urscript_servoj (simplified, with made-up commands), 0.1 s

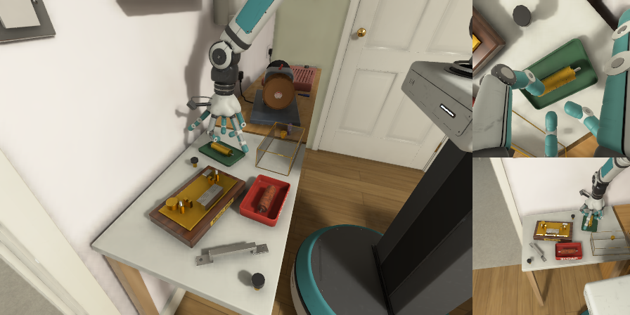R joints 1 52 89 7 37 103, 650 5 65, 2 7 -100, -33 -94 -7, 38, tips 0 -28 133, 112 -37 130, 16 22 133, -16 22 133, -111 -36 131. Torso joints 720. Camera 447 606 443, 20 -78 -59, -96 -27 2
servoj([0.0217, 0.9145, 1.5611, 0.1145, 0.6515, 1.7982])
rq_move(193)
set_thumb([0.000, -0.028, 0.133])
set_index([0.112, -0.037, 0.130])
set_middle([0.016, 0.022, 0.133])
set_ring([-0.016, 0.022, 0.133])
set_little([-0.111, -0.036, 0.131])
set_torso([0.720])

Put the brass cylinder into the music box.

servoj([0.0237, 0.9522, 1.5450, 0.1076, 0.6187, 1.8672])
rq_move(194)
set_thumb([0.000, -0.027, 0.133])
set_middle([0.016, 0.021, 0.132])
set_ring([-0.015, 0.021, 0.132])
set_little([-0.114, -0.037, 0.128])
